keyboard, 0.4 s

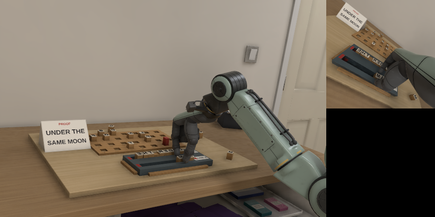R 97 342 961, -3 100 2, -49 -3 87, 13, tips 19 33 148, 20 78 150, 8 53 77, -14 50 69. Camera 398, 3 22 98, 99 -12 0

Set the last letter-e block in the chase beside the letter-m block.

> d8 r20 w31 q4 z3 middle 0 0 5 ring 0 -1 7
